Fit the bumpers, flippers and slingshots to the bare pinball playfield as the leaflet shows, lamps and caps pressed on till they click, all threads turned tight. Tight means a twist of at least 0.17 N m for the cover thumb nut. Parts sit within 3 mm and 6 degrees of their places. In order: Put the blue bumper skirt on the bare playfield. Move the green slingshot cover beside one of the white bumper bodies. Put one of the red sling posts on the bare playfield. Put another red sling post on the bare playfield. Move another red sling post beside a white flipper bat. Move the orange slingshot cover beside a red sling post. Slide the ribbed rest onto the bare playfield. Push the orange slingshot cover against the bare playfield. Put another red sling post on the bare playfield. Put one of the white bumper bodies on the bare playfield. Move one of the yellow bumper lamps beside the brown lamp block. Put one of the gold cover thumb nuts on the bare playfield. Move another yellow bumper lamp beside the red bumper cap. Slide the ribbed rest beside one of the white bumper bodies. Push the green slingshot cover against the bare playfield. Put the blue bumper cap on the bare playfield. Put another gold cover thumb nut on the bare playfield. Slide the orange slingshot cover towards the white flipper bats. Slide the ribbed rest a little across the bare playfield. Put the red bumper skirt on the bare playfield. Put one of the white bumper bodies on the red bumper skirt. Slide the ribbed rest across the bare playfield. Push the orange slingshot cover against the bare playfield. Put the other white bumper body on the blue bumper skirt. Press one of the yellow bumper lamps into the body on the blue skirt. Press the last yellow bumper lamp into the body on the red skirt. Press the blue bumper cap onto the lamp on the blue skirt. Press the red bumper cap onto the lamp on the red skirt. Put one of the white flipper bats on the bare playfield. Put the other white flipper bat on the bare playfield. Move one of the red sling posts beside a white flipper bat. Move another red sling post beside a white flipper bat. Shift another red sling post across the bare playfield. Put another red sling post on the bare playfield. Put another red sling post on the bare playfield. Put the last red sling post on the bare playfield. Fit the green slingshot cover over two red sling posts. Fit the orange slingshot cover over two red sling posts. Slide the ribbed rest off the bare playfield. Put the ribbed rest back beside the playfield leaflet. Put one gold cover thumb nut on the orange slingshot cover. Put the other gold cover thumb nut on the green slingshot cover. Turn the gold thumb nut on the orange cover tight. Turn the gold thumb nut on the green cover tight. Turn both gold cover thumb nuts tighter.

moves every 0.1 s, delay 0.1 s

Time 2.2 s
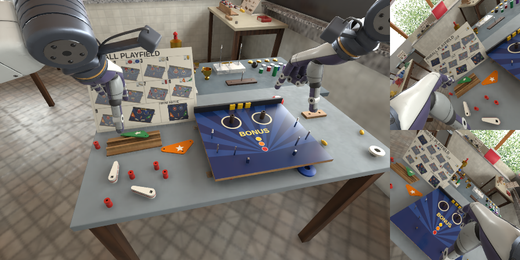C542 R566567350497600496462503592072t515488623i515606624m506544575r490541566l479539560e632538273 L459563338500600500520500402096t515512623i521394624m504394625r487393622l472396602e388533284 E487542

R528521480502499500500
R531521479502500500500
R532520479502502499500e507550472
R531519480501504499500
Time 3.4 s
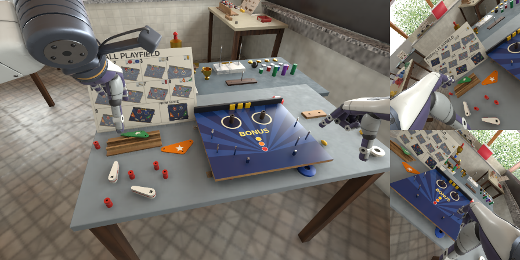C542 R590582333500600500470500595072t515488623i515606624m506544575r490541566l479539560e635577250 L459563338500600500520500402096t515512623i521394624m504394625r487393622l472396602e388533285 E487542

R500500500
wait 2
B500497501
B500493502
B500487504
B499481505
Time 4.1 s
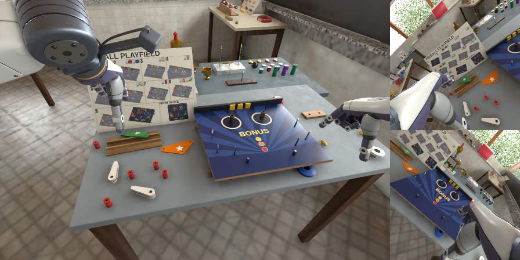C542 R591582333500600500470500595072t515488623i515606624m506544575r490541566l479539560e636577250 L460563338500600500520500402096t515512623i521394624m504394625r487393622l472396602e389533285 E487542

B499476507
B499471508
B499466509
B498460511
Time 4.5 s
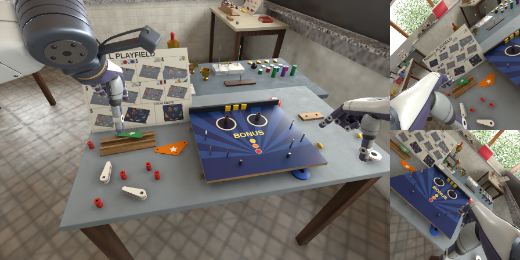C542 R591582333500600500470500595072t515488623i515606624m506544575r490541566l479539560e637577251 L459563338500600500520500402096t515512623i521394624m504394625r487393622l472396602e390533285 E487542

B498456512
B497452513
B496447515
B495443516
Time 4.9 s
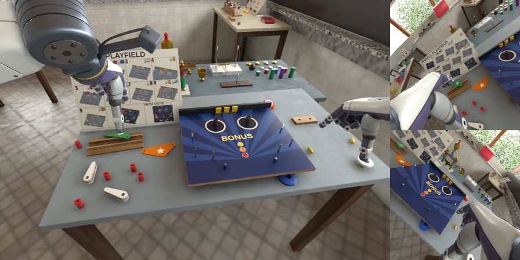C542 R591582333500600500470500595072t515488623i515606624m506544575r490541566l479539560e638577252 L459563338500600500520500402096t515512623i521394624m504394625r487393622l472396602e391533284 E487542

B495440517
B494436517
B492433519
R501500500 B491431519
